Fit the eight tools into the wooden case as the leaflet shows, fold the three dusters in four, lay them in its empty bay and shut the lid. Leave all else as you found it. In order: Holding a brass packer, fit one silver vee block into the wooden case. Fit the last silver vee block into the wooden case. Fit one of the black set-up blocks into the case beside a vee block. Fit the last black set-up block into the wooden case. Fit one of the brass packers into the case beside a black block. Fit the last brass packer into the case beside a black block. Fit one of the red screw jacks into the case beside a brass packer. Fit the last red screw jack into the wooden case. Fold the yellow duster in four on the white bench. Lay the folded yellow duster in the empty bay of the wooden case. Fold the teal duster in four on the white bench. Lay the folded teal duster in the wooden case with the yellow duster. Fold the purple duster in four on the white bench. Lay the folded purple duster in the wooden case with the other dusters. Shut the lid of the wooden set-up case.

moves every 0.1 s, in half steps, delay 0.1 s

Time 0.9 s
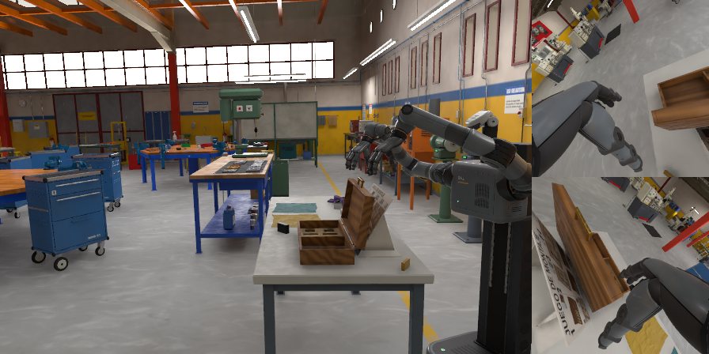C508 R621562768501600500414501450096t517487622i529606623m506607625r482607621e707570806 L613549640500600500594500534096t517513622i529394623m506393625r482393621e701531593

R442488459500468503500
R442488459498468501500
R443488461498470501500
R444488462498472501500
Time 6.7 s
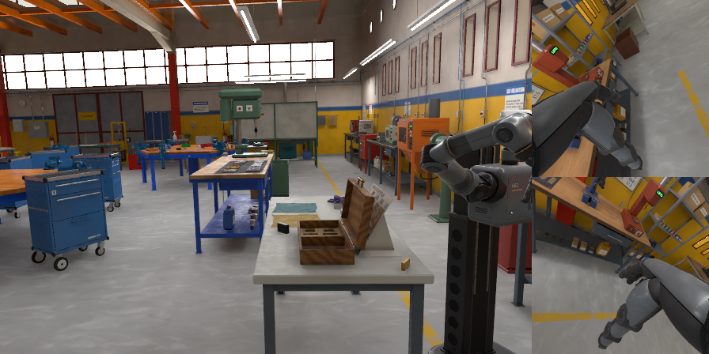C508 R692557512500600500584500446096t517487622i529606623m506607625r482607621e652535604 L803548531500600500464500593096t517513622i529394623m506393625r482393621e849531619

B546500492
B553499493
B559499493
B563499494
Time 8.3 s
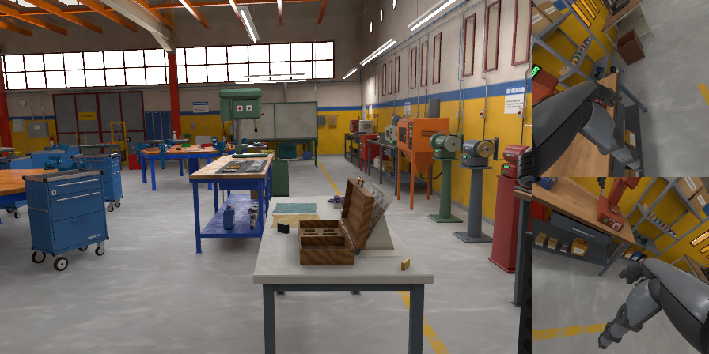C508 R723558423500600500583500445096t517487622i529606623m506607625r482607621e684535517 L835550440500600500466500594096t517513622i529394623m506393625r482393621e881531529

hold
B501499498
B501499492
B503499483
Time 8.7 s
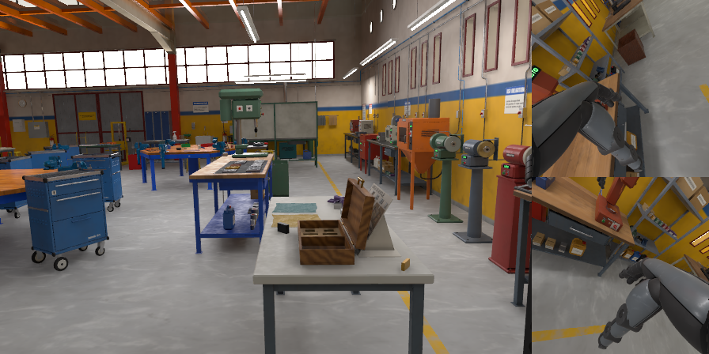C508 R725557419500600500583500445096t517487622i529606623m506607625r482607621e686535513 L837549437500600500466500594096t517513622i529394623m506393625r482393621e883531525

B505499476
R496502495 L498502494 B507499471
B508499466
B509499462
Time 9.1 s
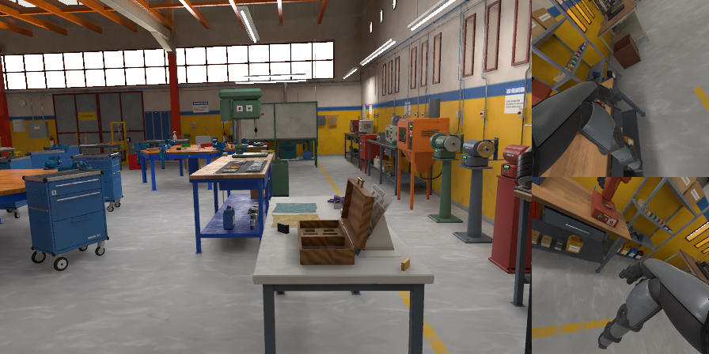C508 R715557422500600500580500440096t517487622i529606623m506607625r482607621e682535518 L828549432500600500472500596096t517513622i529394623m506393625r482393621e879531517

B510499456
L498500501 B512499451
B513498446
R497502500 B514498442
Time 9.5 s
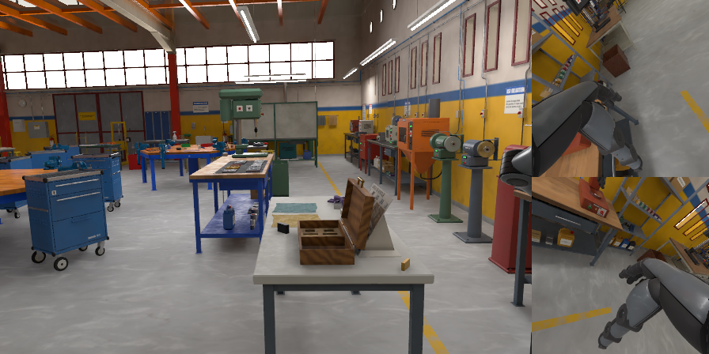C508 R693557430500600500570500428096t517487622i529606623m506607625r482607621e674535531 L806549423500600500487500599096t517513622i529394623m506393625r482393621e868531496

L497500500 B514498439
B515498435
B516498431
B517498427
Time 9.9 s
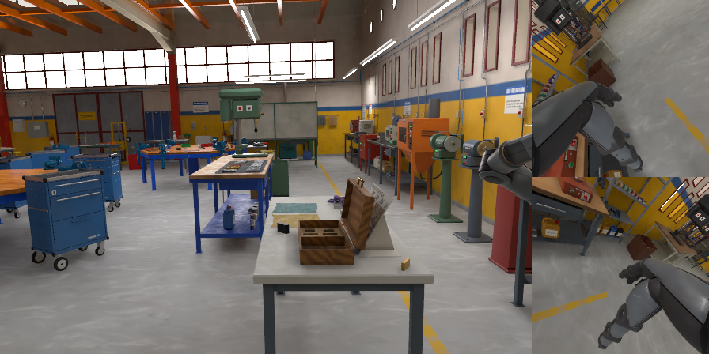C508 R670557442500600500557500418096t517487622i529606623m506607625r482607621e670535543 L780549416500600500504500600096t517513622i529394623m506393625r482393621e856531480

B518498425
R498500501 B518498422
B519498419
B519497418
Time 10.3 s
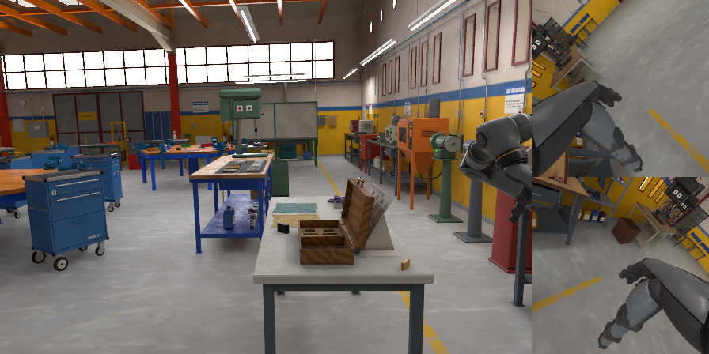C508 R643557465500600500536500407096t517487622i529606623m506607625r482607621e666535564 L745549414500600500527500596096t517513622i529394623m506393625r482393621e833531459

B519497417
L498500501 B519497417
B519497417
B519497417
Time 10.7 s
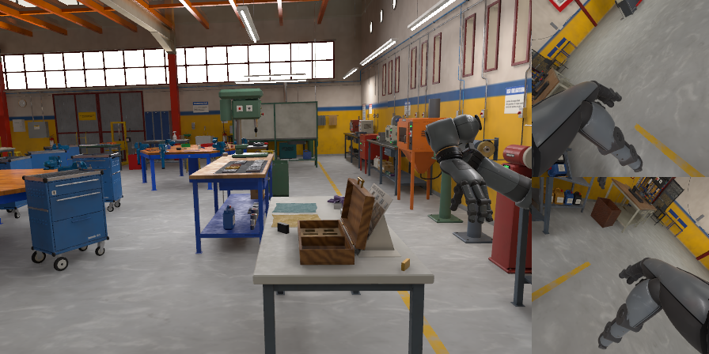C508 R621557497500600500511500401096t517487622i529606623m506607625r482607621e668535587 L705549422500600500551500586096t517513622i529394623m506393625r482393621e803531443

B519497419
B519497420
B518497422
B517497426
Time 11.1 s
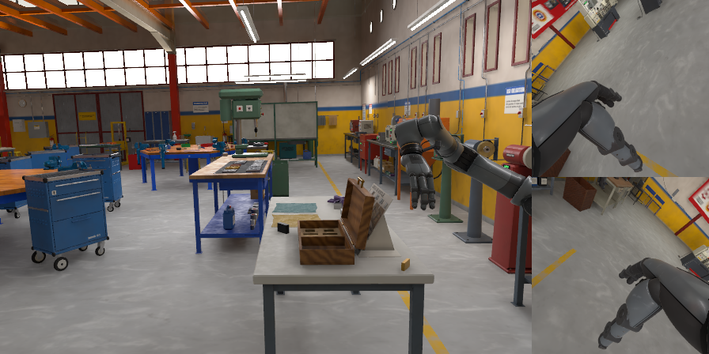C508 R607557534500600500485500401096t517487622i529606623m506607625r482607621e676535609 L669549440500600500571500570096t517513622i529394623m506393625r482393621e768531435

B517497427
L503498500 B517497430
B516498434
B515498439
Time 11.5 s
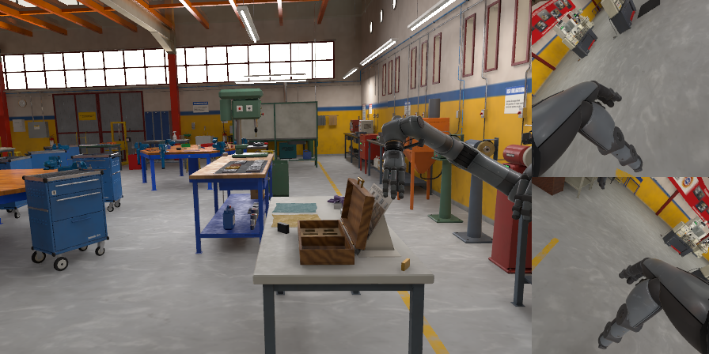C508 R603557570500600500462500408096t517487622i529606623m506607625r482607621e687535626 L641549464500600500586500551096t517513622i529394623m506393625r482393621e736531435

B513498443
B512498446
R502498499 B512498450
L502500499 B511498453
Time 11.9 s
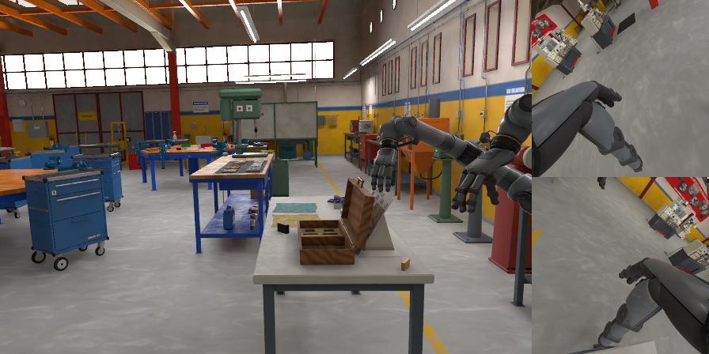C508 R606557599500600500445500416096t517487622i529606623m506607625r482607621e699535638 L623549487500600500594500534096t517513622i529394623m506393625r482393621e712531441

B509498459
L500500497 B507498465
R503498498 B506498468
R503498498 B505498473
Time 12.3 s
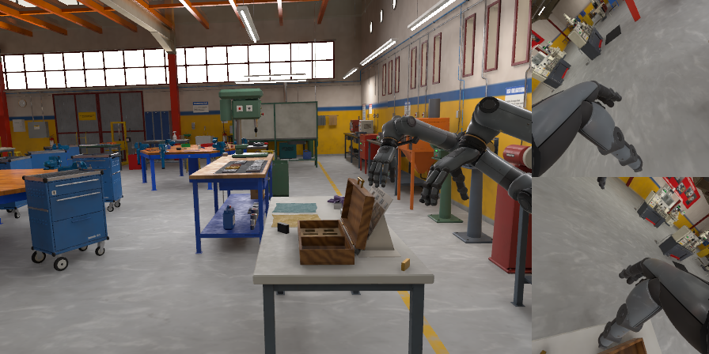C508 R610557618500600500435500424096t517487622i529606623m506607625r482607621e708535644 L613549505500600500598500522096t517513622i529394623m506393625r482393621e695531448

B504498478
R499500498 B502498484
R499500496 L500500497 B501498489
hold
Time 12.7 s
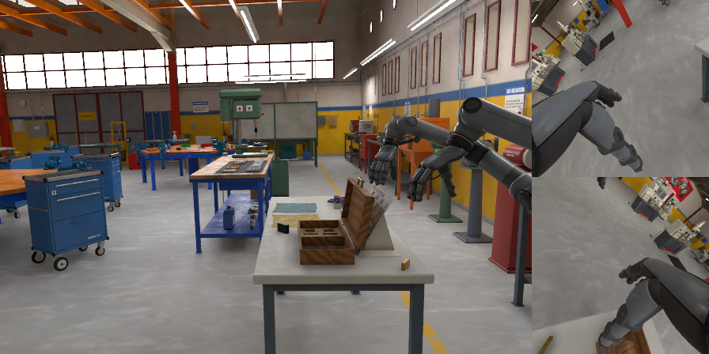C508 R614557627500600500430500429096t517487622i529606623m506607625r482607621e713535647 L610549514500600500599500516096t517513622i529394623m506393625r482393621e687531452

hold
L502500499
hold
hold
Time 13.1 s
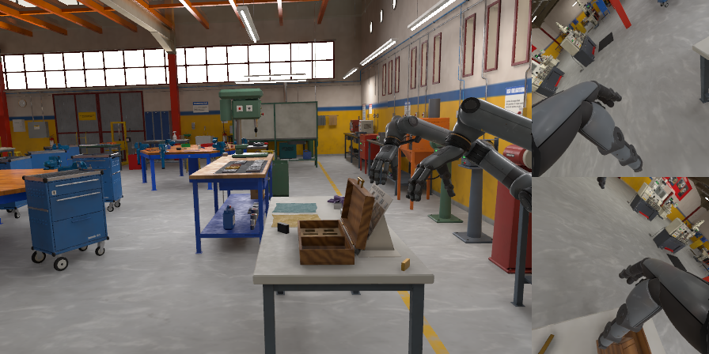C508 R615557628500600500429500429096t517487622i529606623m506607625r482607621e714535647 L610549515500600500599500515096t517513622i529394623m506393625r482393621e687531452

hold
hold
hold
B500500500
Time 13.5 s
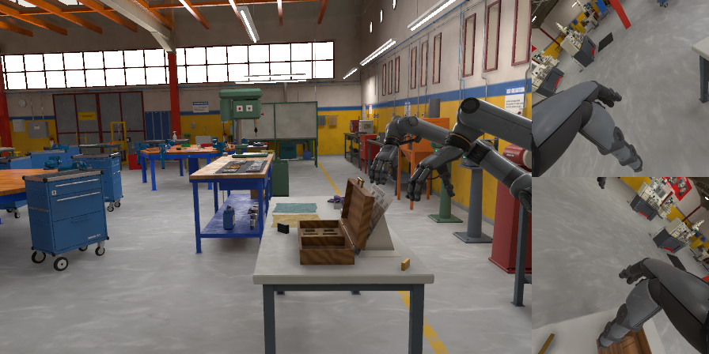C508 R615557628500600500429500429096t517487622i529606623m506607625r482607621e714535647 L610549515500600500599500514096t517513622i529394623m506393625r482393621e687531452

Rr500497501
Rr502477499
Rr505443481
Rr505440456
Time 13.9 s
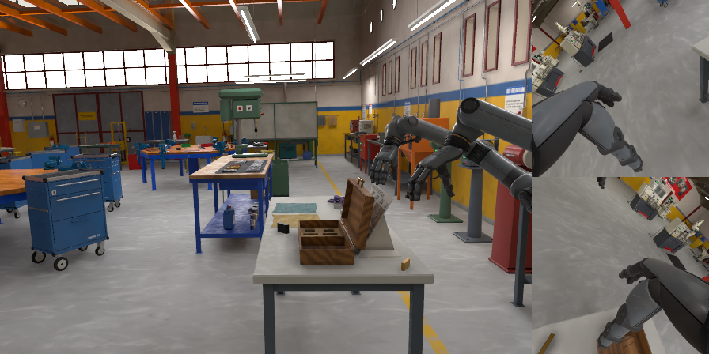C508 R615557628500600500429500429096t517487622i529606623m506607625r483592622e714535647 L610549515500600500599500514096t517513622i529394623m506393625r482393621e686531452

Rr503460451
hold
Rr500498487
Rr500500494
